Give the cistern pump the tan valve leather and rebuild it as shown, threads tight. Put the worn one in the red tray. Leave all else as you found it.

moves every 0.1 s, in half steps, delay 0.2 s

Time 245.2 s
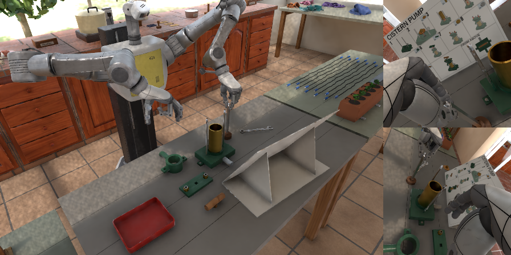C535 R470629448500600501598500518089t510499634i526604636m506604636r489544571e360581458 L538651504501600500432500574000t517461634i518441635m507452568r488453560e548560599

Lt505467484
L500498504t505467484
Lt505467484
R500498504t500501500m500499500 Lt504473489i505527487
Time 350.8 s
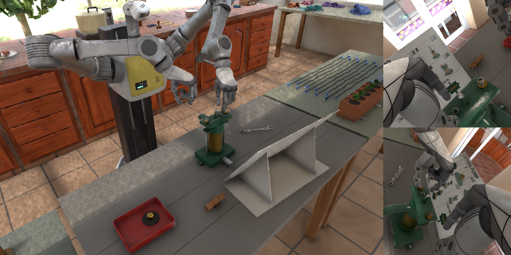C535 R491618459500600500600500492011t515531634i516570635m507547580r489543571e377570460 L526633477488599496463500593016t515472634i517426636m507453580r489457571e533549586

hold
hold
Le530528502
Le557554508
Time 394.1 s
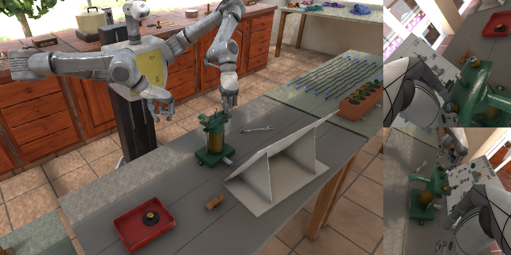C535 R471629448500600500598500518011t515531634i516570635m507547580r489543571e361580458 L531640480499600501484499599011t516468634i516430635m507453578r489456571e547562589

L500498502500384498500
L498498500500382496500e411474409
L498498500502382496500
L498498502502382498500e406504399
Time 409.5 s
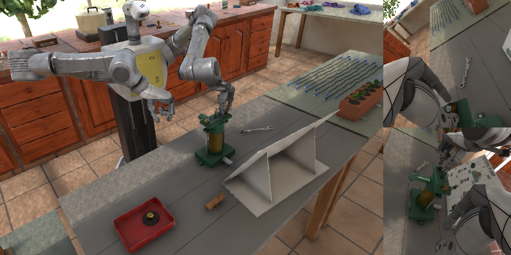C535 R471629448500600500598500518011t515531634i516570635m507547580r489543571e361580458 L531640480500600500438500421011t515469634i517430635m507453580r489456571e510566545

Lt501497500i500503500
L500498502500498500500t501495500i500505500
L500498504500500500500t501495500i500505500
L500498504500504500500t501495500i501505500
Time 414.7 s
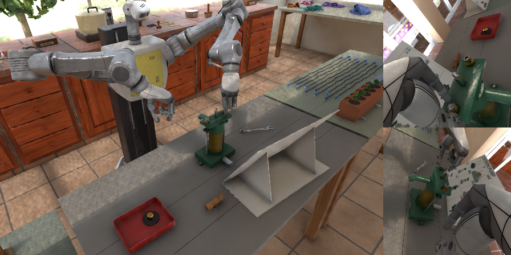C535 R471629448500600500598500518011t515531634i516570635m507547580r489543571e361580458 L531640480499600501499499600010t515468634i517430635m507454577r489456570e550567589

L498498502500394498500m500499502e437464439
L498498500500384498500
L498496500500382496500e411474409
L500496500500382496500m500500501
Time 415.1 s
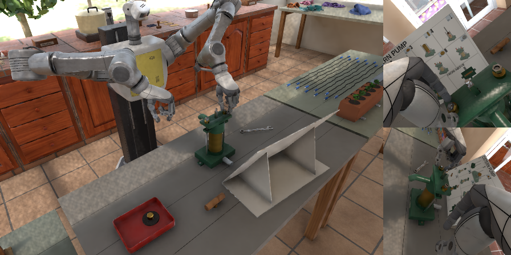C535 R471629448500600500598500518011t515531634i516570635m507547580r489543571e361580458 L531640480499600500434499575011t515468634i517430635m507453579r489456571e539557582

L500496502502382496500e408502399
L498498504502382498500
L498498502502382498500
L498498502504382498500e437556407
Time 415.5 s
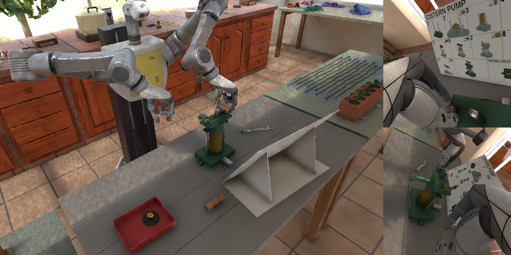C535 R471629448500600500598500518011t515531634i516570635m507547580r489543571e361580458 L531640480499600499400499502011t515468634i517430635m507453580r489456571e522554565

L498498502504382500500
L496498504504412500500
L496498504502458500500
hold
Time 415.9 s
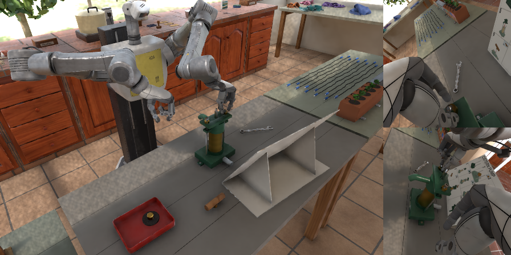C535 R471629448500600500598500518011t515531634i516570635m507547580r489543571e361579458 L531640479500600499431499428011t515468634i517430635m507453580r489456571e510562548

hold
hold
L500500502
Lt501498500
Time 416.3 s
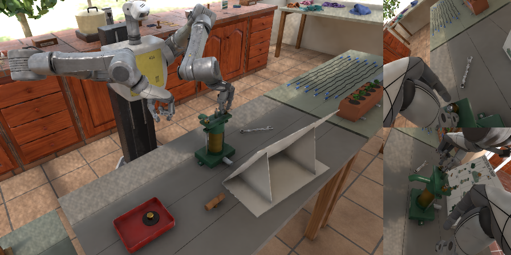C535 R471629448500600500598500518011t515531634i516570635m507547580r489543571e361579458 L531640480500600500438500421011t515468634i517430635m507453580r489456571e508566545

L500498504500498500500t501495500i500504500
L500498504
L500498504500500500500t501496500i500504500
L500498504500502500500t500496500i500504500
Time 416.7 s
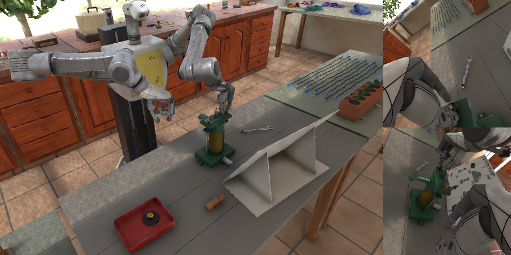C535 R471629448500600500598500518011t515531634i516570635m507547580r489543571e361579458 L531640480500600500439500421007t516465634i517431635m507453580r489456571e508566545

Lt500501500i500504500
L500498504500502500500t500501500i501504500
L500500504500510500500t500496499i500502499
L500500502500522500500t501491498i501506498m500500498r500500498
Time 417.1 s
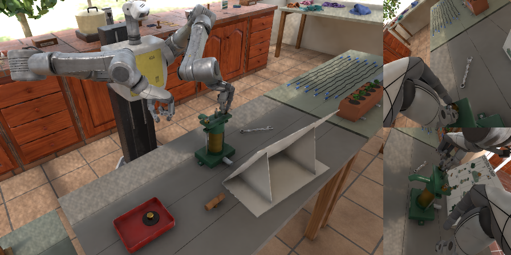C535 R471629448500600500598500518011t515531634i516570635m507547580r489543571e361579458 L531640480500600500438500421003t516464635i517435636m507453580r489456571e508566545

L500498502500536500500t501491498m500500497r500500497e503484514
L500498504500552500500t501492498i501506498m500500496r500500497
L500498504498576500500t500492498i501508498m500500496r500500497
L500498504498594500500t501490497i502509497r500500497
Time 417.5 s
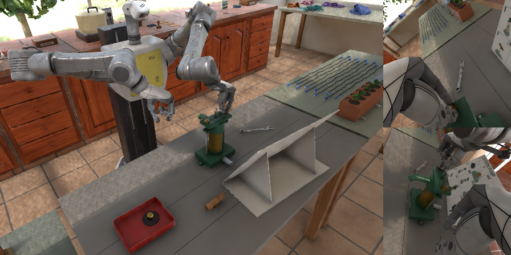C535 R471629448500600500598500518011t515531634i516570635m507547580r489543571e361580458 L531640479500600501424500434001t517462634i517436635m507453578r489456569e509564547

L500498506498604500500t501489497i502510497m500500497r500500497e550462570
L500498506498606500500t501487496i502511496m500500497r500500497
L500498504498608500500t501485495i501511496m500500497r500499497e570484581
L502498504498608502500t501484495i501512496m500500497r500499497
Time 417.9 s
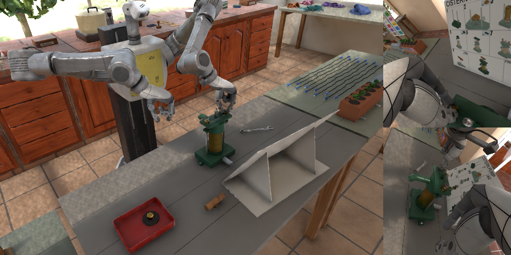C535 R471629448500600500598500518011t515531634i516570635m507547580r489543571e361580458 L531640479500600501400501495001t516462635i518438635m507453574r489456565e516555559

L502498506498606502500t501485495i502512496m500500497e585514582
L502498504498606502500t501485495m500500497r500499498
L502498504498608502500t501485495m500499497e576536570
L502498504498606502500t501485495r499499499
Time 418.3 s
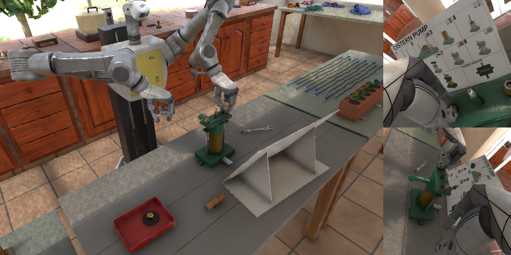C535 R471629448500600500598500518011t515531634i516570635m507547580r489543571e361580458 L530640479501600501424500566000t516462634i517438635m507453571r489455562e531554575

L504498504498596502500t501485495
L504498504498588502500t501486495
L502498502498586502500t501486495e561580515
L502498500498588502500t501486495e578626502
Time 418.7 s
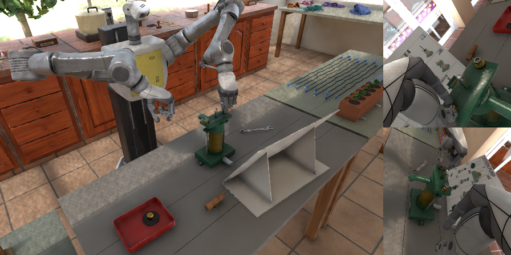C535 R471629448500600500598500518011t515531634i516570635m507547580r489543571e361580458 L530640480501600501486499599001t517461634i518437635m507452568r489454561e544560587

L506498502498590504500t501485495e567636485
L506498504500598504500t501484495
L502498502502604502500t501485495
L500500502502608502500t501487496
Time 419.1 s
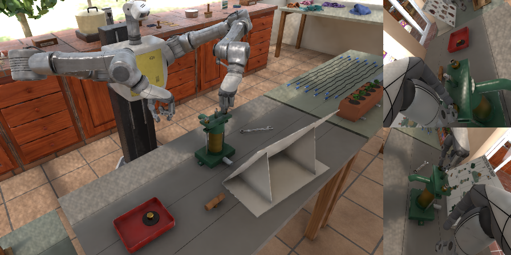C535 R471629448500600500598500518011t515531634i516570635m507547580r489543571e361580458 L531640480501600500548500588001t517461634i518437635m507452568r488454561e556580588

L500500502502608504500t501487496i502514495e466560396
L500500502502608504500t501488496
L498500502502594502500t500488496i502514495
L498500504502556502500t500489496
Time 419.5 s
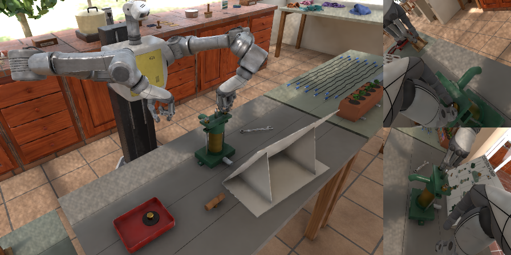C535 R471629448500600500598500518011t515531634i516570635m507547580r489543571e361580458 L531640480500600499595500531000t517460634i517436636m507452568r488454561e556596573

Lt500489496
L500500506502504500500t500488496i502515494
L500500504t500488496
Lt500488496i502514495
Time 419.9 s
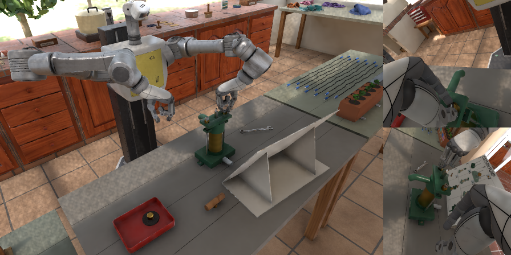C535 R471629448500600500598500518011t515531634i516570635m507547580r489543571e361580458 L531640480499600500600501497000t517460634i517436635m507452568r488454561e548599561

Lt500488496
Lt500494498i501507498
L500498504500498500500t500499500i500501500
Lt500501500i500499500
L500500504500502500500
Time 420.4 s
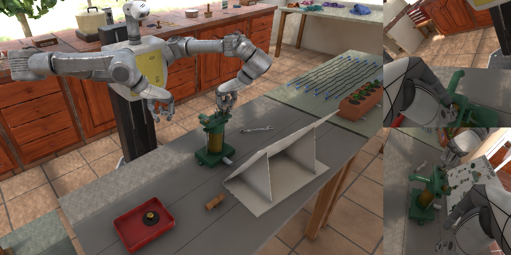C535 R471629448500600500598500518011t515531634i516570635m507547580r489543571e361580458 L531640480499600500600501497001t517461634i517436635m507452568r488454561e548599560

Lt500501500i500500499
Lt500501500i500499500
L498492504t499505500i499495500m500500501e494494494
L498480504t499507500i499494500m500499504r500502505e489484493
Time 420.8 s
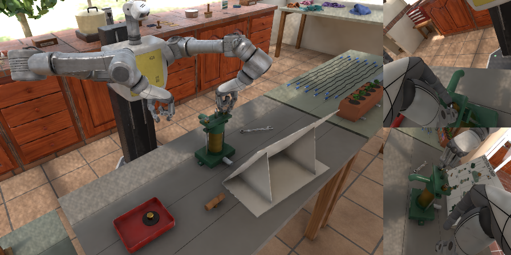C535 R471629448500600500598500518011t515531634i516570635m507547580r489543571e361580458 L531640480499600500600501496003t516462634i517434635m507452568r488454561e548599560

L500470504i499496500m500500505r501503507
L498468504i500499500m500501508r501502507
L498476504i500501500r501501506
Li500502500m499500504r500500504
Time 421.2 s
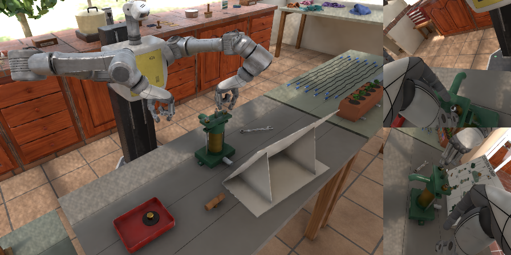C535 R471629448500600500598500518011t515531634i516570635m507547580r489543571e361580458 L531636480500600500600501496013t515469634i516428635m507452572r489456566e547597560

L500496502m499500502
Li500501500m500500502
Lm500500502
Lm500500502
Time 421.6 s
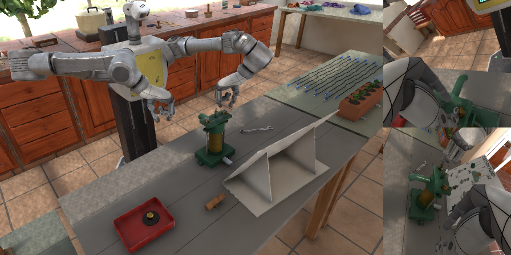C535 R471629448500600500598500518011t515531634i516570635m507547580r489543571e361580458 L531634479499600500600501496012t515469634i516430635m507453578r489457571e546595559

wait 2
R513500509500486500500 L505490516500488500500
R527500514500470500500 L512484529500476500500
R538500519500462500500 L523484540498466500500
R535500517500462500500 L526490546498462500500
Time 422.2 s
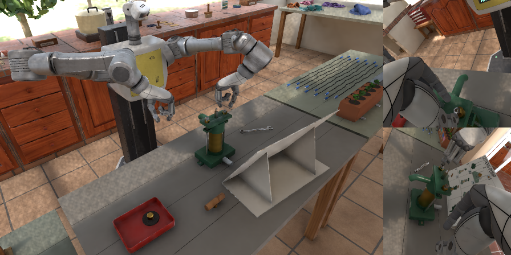C535 R471629448500600500598500521011t515531634i516570635m507547580r489543571e362580458 L531634480500600501600500499012t515469634i516430635m507453580r489457571e547595561

R533500515500462500500 L524494546500460500500
R531498516500462500500e563510487 L522494546500460500500e534488578
R533500515500462500500e565510489 L522494546500460502500e528484578
R533500515500464500500e567514491 L524494546498460502500
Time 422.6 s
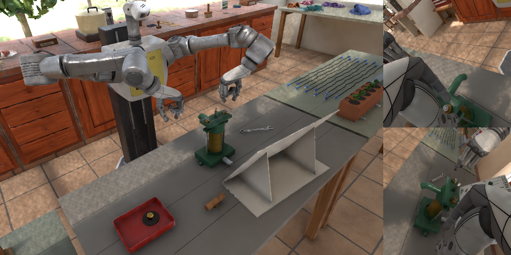C535 R479630451500600500588500547011t515531634i516570635m507547580r489543571e372583454 L536631488500600500597500525012t515469634i516430635m507453580r489457571e556593576

R533502515500464500500e569520491 L524496546498460500500
R533502515500462500500e572518494 L524494546500460500500
R531500516500462500500e574518496 L522494546500460500500
R531500516500464500500e574516500 L521494544500460500500
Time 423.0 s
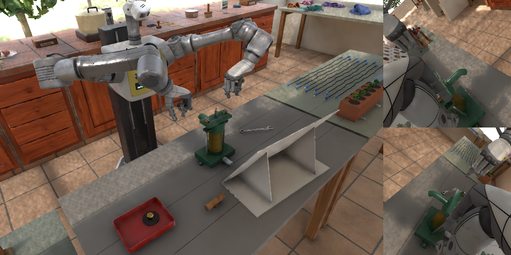C535 R486630454500600500573500569011t515531634i516570635m507547580r489543571e385585452 L541631497500600500586500551012t515469634i516430635m507453580r489457571e562589594

R533500515500464500500e577514504 L519494545500460500500
R531502514500462500500e579514508 L521494544500460500500
R531502514500462500500 L521494544498460500500
R531502514500464500500 L521494544500460500500
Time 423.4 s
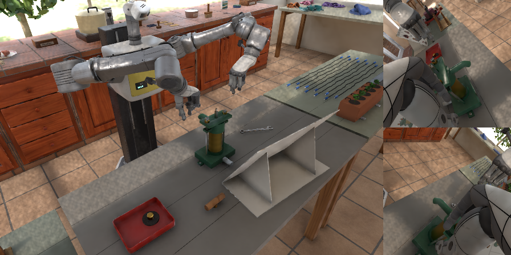C535 R493631457500600500552500586011t515531634i516570635m507547580r489543571e399587452 L546630506500600500567499574012t515469634i516430635m507453580r489457571e564586609

R533500515500464500500 L521494544500460500500
R531500516498462500500 L519496541500462500500
R531502516498462500500 L510496527500476498500
R531502514498462500500
